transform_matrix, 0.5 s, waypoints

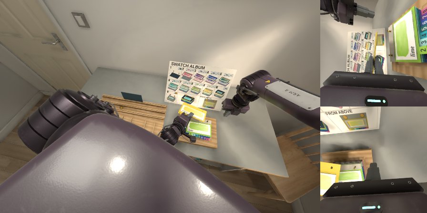R 595 -58 153, 1 0 -100, 45 -89 1, 0. L 454 97 170, 94 -7 -33, -34 -6 -94, 5. Base. Head 39 58. Camera 110 45 753, 41 33 -85, 62 -78 0
right matrix: 0.894 0.449 0.007 0.595 0.449 -0.894 -0.002 -0.058 0.006 0.005 -1.000 0.153; gripper: 0.000
left matrix: -0.043 -0.338 0.940 0.454 -0.996 -0.060 -0.068 0.097 0.080 -0.939 -0.334 0.170; gripper: 0.005
base: 0.000 0.000 0.000
head: 0.674 1.014

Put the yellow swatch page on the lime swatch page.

right matrix: 0.894 0.449 0.007 0.595 0.449 -0.894 -0.002 -0.060 0.005 0.005 -1.000 0.153
left matrix: 0.222 -0.218 0.950 0.433 -0.973 -0.109 0.202 0.011 0.059 -0.970 -0.236 0.136; gripper: 0.000
